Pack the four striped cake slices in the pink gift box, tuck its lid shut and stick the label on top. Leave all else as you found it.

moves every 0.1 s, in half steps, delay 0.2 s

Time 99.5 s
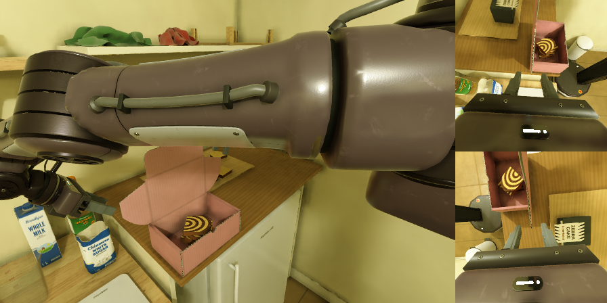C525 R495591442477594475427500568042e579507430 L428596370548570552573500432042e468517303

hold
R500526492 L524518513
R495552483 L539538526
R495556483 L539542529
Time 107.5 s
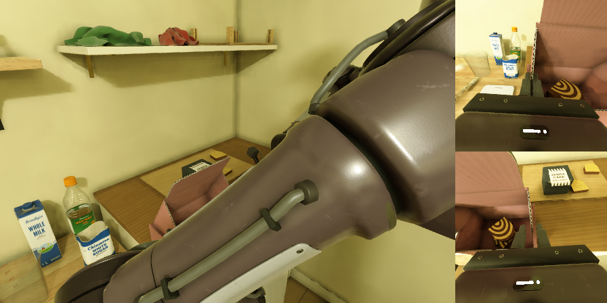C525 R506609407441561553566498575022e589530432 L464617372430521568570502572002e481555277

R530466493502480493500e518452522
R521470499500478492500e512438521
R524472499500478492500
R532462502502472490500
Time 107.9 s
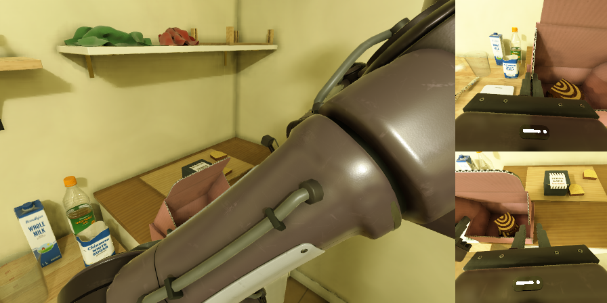C525 R514600403438562547558496581022e597528436 L464617372430521568570502572002e481555277

R538452502500466489500
R535450502499466487500
R525450500500466486540
R513452499502464487540e555448502
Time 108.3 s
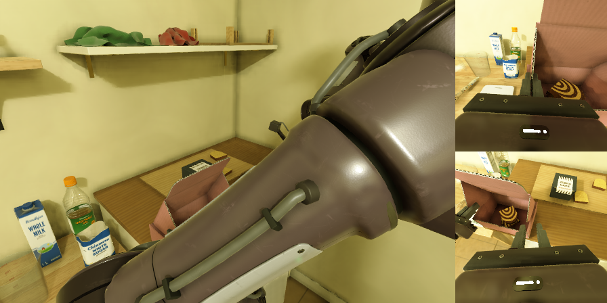C525 R520592403434567533538492592022e605510440 L464617372430521568570502572002e481555277

R500454497502464487540
R487456496500466486540
R477458494500466486540
R465460492499466487540
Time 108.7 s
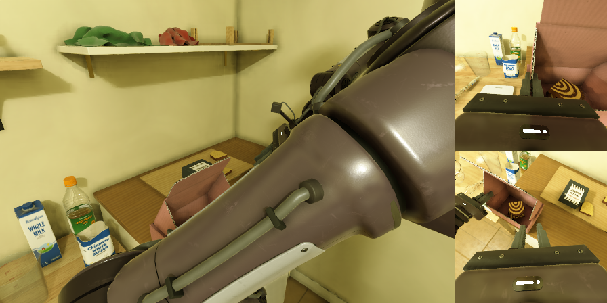C525 R522582403434573518514489598022e618498441 L464617372430521568570502572002e481555277

R455462491499466487500
R451462489500464486500e459464489
R448462489502464487500
R448462489502466487500
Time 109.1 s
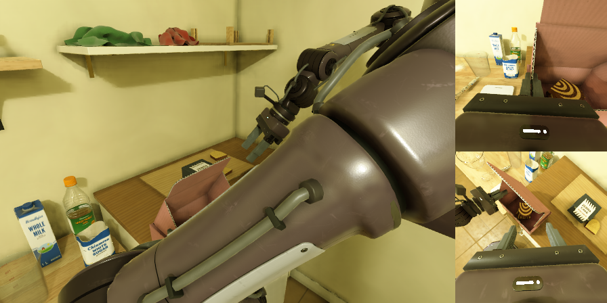C525 R513573402440580499484489598062e616491439 L464617372430521568570502572002e481555277

R448464489499466487500
R445468489499466487500
R441476488500466489500
R437494481502470490500e414484463
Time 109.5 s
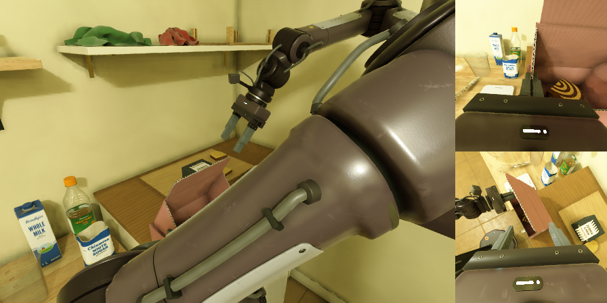C525 R501565400451586484457492590075e605485436 L464617372430521568570502572002e481555277

R434510475502474490500e407498459
R434524475502480493500e410514459
R437536475500484494500e417522458
R440540475500486494500
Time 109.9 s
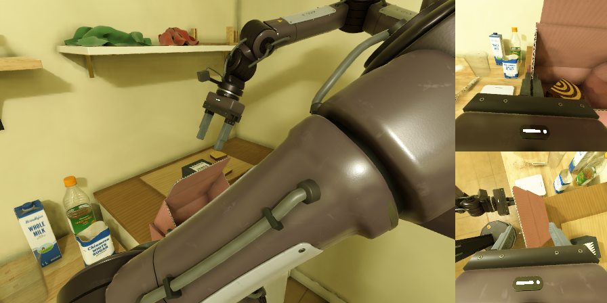C525 R488564397462589476439496579075e587482429 L464617372430521568570502572002e481555277

R440538475500486497500
R440538475500486497500
R444534476501488496500
R466520485501492499500
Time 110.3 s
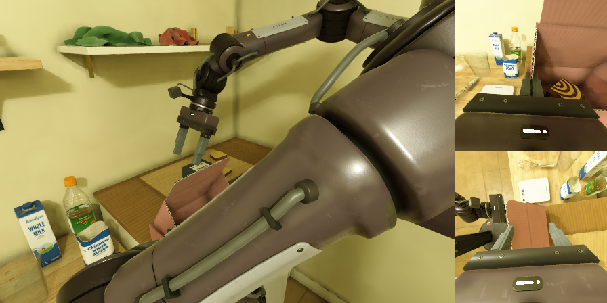C525 R472574391470591471429499570075e570488418 L464617372430522568570502572002e481555277

hold
hold
hold
R506498500
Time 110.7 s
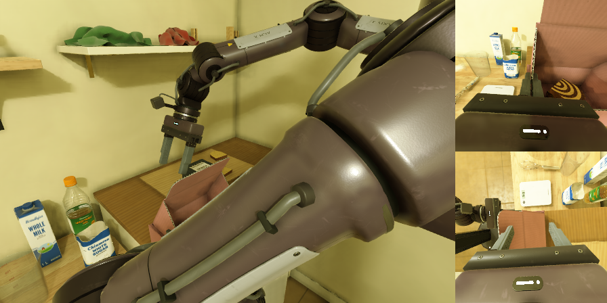C525 R465578388473591470425500567075e560492410 L463617371430521568570502572002e481555277

hold
hold
hold
R506500500
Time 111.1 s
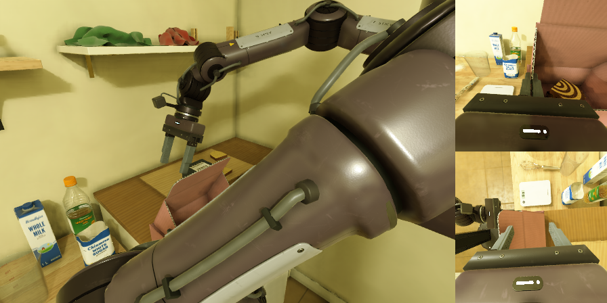C525 R465578388472591470426500567075e560492410 L464617372430521568570502572002e481555277

R517506495500502500500
R527512488
R530518482
R529524481
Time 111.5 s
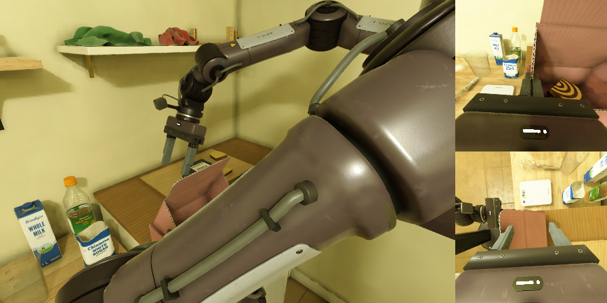C525 R467579387472591470426500567075e561492411 L464617371430521568570502572002e481555277

R527530479501500501500
R524536482
R521542485503500503500e499512501
R516544490e496514499
